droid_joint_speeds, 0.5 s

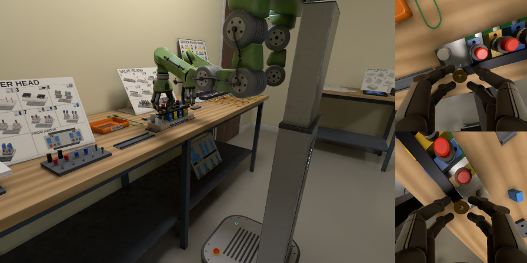R joints -12 -4 68 53 113 157 160, 513 -104 102, 0 1 -100, 82 -58 0, 31, tips 19 -26 147, 18 21 147, -18 20 147, -18 -23 147. L joints -11 -11 88 32 127 139 -152, 513 113 105, 0 0 -100, -33 -94 0, 33, tips 18 30 147, 18 -19 146, -18 -17 145, -18 20 146. Torso joints 726. Base. Camera -240 965 397, 50 -79 -34, -84 -55 4

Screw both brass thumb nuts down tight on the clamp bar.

[0.01, -0.04, 0.12, -0.06, -0.06, 0.07, -0.07, 0.77, 0.001, 0.014, 0.000, 0.000, 0.004, -0.001, 0.000, 0.005, -0.001, 0.000, 0.020, -0.002, -0.01, 0.00, 0.07, -0.03, -0.05, 0.06, -0.04, 0.77, 0.002, -0.023, -0.002, 0.000, -0.007, 0.000, 0.000, 0.027, -0.001, 0.000, 0.007, 0.000, 0.001, 0.000, 0.001, 0.002]
